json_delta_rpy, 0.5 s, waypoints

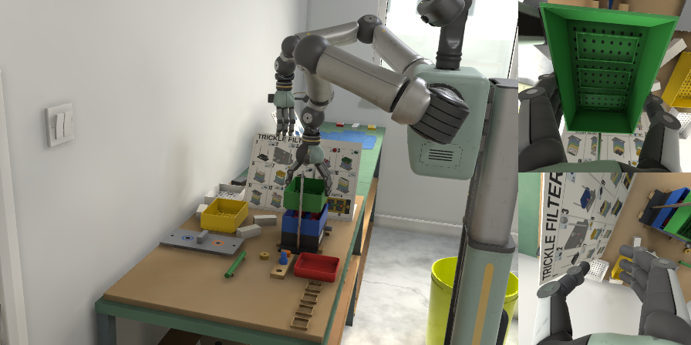R 574 -341 330, -1 -1 -100, -45 89 0, 44, tips 0 -32 145, 23 30 147, 0 30 147, -23 30 147. L 425 -109 200, 0 0 -100, 100 1 0, 114, tips 0 65 146, 23 -66 147, 0 -66 147, -23 -66 147. Base. Camera 151 1503 739, 25 -92 -29, -96 -28 4

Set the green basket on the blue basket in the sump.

{"right": {"position": {"x": -0.1, "y": 0.2, "z": 0.0}, "thumb": {"thumb_x": 0.0, "thumb_y": 0.4, "thumb_z": -0.2}, "index": {"index_x": 0.0, "index_y": 0.5, "index_z": 0.1}, "middle": {"middle_x": 0.0, "middle_y": 0.5, "middle_z": 0.1}, "ring": {"ring_x": 0.0, "ring_y": 0.5, "ring_z": 0.1}}, "left": {"position": {"x": 0.0, "y": 0.4, "z": -9.9}, "rotation": {"roll": -0.2, "pitch": -0.2, "yaw": 0.0}, "grip": 0.79, "thumb": {"thumb_x": 0.0, "thumb_y": -45.1, "thumb_z": -0.6}, "index": {"index_x": 0.0, "index_y": 25.6, "index_z": 3.1}, "middle": {"middle_x": 0.0, "middle_y": 25.6, "middle_z": 3.1}, "ring": {"ring_x": 0.0, "ring_y": 25.6, "ring_z": 3.1}}, "base": {"forward": 0.1, "left": 0.1, "turn_left": 0.0}}
